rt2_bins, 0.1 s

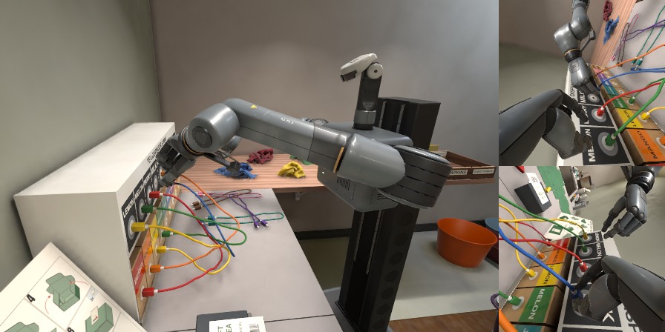R 690 -23 256, 64 -13 -76, 39 91 17, 3, tips 17 32 123, 25 59 125, 6 45 63, -14 43 56. L 693 146 333, 63 -17 -76, 5 98 -18, 12, tips 16 -27 123, 25 -66 125, 6 -43 75, -13 -40 67. Base. Camera 654 765 567, -26 -91 -33, -96 27 1

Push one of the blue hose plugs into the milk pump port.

0 130 127 129 129 131 132 255 128 128 128 128 128 128 128 128 128 128 128 128 128 128 128 128 128 128 224 128 128 128 128 128 128 128 128 128 128 128 128 128 128 128
